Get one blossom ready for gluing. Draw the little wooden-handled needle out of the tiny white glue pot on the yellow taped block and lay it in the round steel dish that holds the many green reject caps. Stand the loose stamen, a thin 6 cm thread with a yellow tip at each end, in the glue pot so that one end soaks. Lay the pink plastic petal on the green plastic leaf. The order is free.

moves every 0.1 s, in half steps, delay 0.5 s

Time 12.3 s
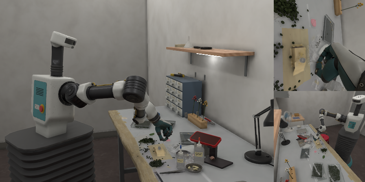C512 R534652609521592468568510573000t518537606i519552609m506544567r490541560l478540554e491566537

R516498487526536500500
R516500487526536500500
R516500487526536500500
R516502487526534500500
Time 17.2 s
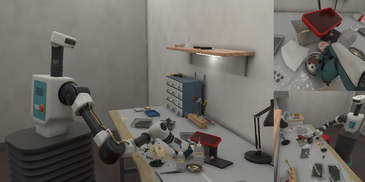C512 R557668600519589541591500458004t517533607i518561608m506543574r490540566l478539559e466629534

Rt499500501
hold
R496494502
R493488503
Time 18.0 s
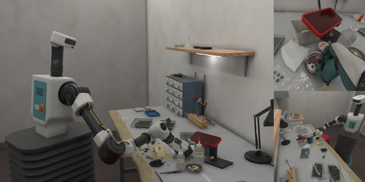C512 R557668600520589541591499458004t518533607i518561608m506543574r490540566l478539559e466629534

R483472522496494502500t499485500i498514500
R486476529494492501500t499488500
R488484528t499492501
R492490519496496499500t500497500
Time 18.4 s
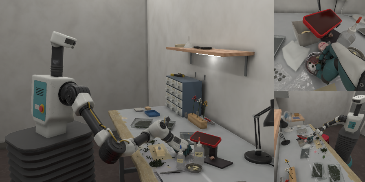C512 R555666601519589541591500458005t517533607i518561608m506543574r490540566l478539559e466627533

R492494512497496501500
R494494513497496501500
R491494525494492501500
R487492542489488502500
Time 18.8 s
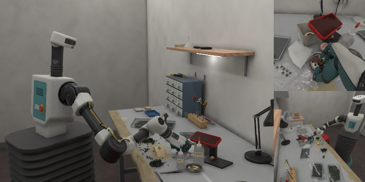C512 R553661605517590539592499461024t516520607i516575608m506543574r490540566l478539559e467629536

R484492557484482502500
R483494565482480502500
R482498570482478502500
R479500575479476503500
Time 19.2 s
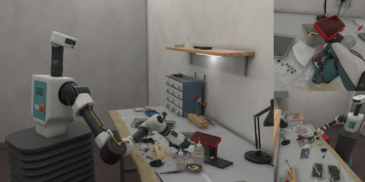C512 R552661608516591538593499464026t517518607i516575608m506543574r490540566l478539559e466633540

R479502579479472503500
R478504584476472503500
R480504585476472503500
R477502585476472503500
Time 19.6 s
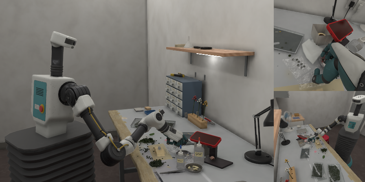C512 R549660618511595530597497475026t517518607i516575608m506543574r490540566l478539559e464645560

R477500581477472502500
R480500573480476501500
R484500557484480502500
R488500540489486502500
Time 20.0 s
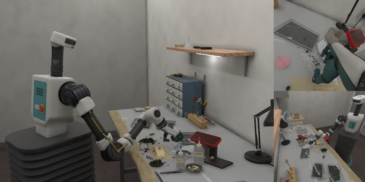C512 R545662634503599516600497495026t517518607i516575608m506543574r490540566l478539559e460650584

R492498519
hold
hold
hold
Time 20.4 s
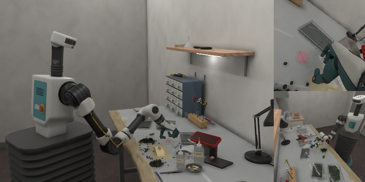C512 R541663648500600502599499511026t517518607i516575608m506543574r490540566l478539559e457649603

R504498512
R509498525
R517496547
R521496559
